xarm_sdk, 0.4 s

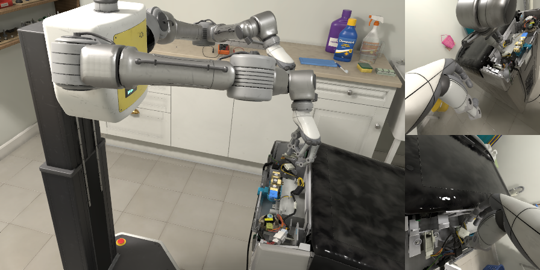R 630 73 97, -30 -3 -95, 65 -73 -18, 34, tips 14 26 134, 26 76 136, 7 76 135, -11 44 72. L 539 328 218, 0 0 -100, -86 51 0, 16, tips 16 -28 122, 17 -73 124, 7 -47 80, -11 -44 71. Base. Camera 522 -879 700, -18 84 -51, 97 23 5
right.set_servo_cartesian([629.7, 73.5, 97.1, -169.3, 13.9, 44.3])
right.set_gripper_position(279)
right.move_thumb(14.5, 25.8, 134.1)
right.move_index(26.0, 76.1, 135.7)
right.move_middle(6.6, 75.9, 135.1)
right.move_ring(-10.9, 43.5, 71.9)
left.set_servo_cartesian([539.0, 328.1, 218.1, -180.0, -0.2, -120.9])
left.set_gripper_position(130)
left.move_thumb(16.0, -28.1, 122.4)
left.move_index(17.4, -73.4, 123.5)
left.move_middle(6.6, -46.9, 80.2)
left.move_ring(-10.9, -43.6, 71.4)
base.move(0.0, 0.0, 0.0)

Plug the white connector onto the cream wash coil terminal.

right.set_servo_cartesian([620.8, 74.1, 66.9, -170.0, 14.2, 43.6])
right.set_gripper_position(278)
right.move_thumb(14.3, 26.4, 133.9)
right.move_index(25.5, 75.9, 135.2)
right.move_middle(6.6, 76.4, 135.3)
right.move_ring(-10.9, 44.3, 71.3)
left.set_servo_cartesian([539.0, 328.2, 218.1, -180.0, -0.1, -120.9])
left.set_gripper_position(132)
left.move_thumb(16.5, -28.5, 122.8)
left.move_index(17.4, -73.1, 123.6)
left.move_middle(7.0, -46.9, 80.4)
left.move_ring(-10.9, -43.6, 72.0)
base.move(0.1, -0.1, 0.0)
